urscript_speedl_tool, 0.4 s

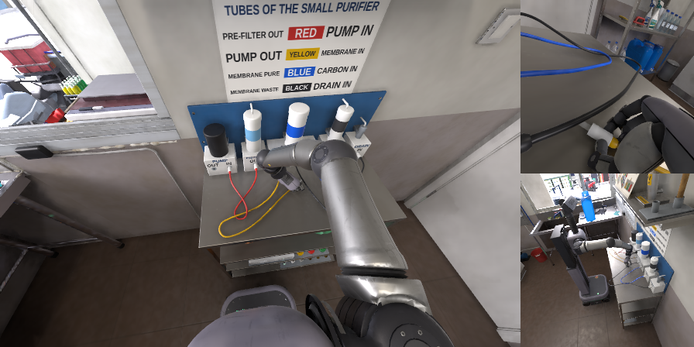R 155 611 412, 38 87 30, 62 0 -78, 2, tips 15 28 90, 15 48 91, 6 38 53, -8 35 47. Base. Head -8 52. Camera 608, 0 79 62, 100 0 0

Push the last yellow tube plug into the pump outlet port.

speedl(in_tool([-0.006, -0.028, -0.150, 0.21, -0.20, -0.21]), a=5)
rq_move(255)
set_thumb([0.000, 0.000, 0.000])
set_index([0.000, 0.000, 0.000])
set_middle([0.000, 0.000, 0.000])
set_ring([0.000, 0.000, 0.000])
set_base([0.000, 0.000, 0.000])
set_head([0.00, 0.00])
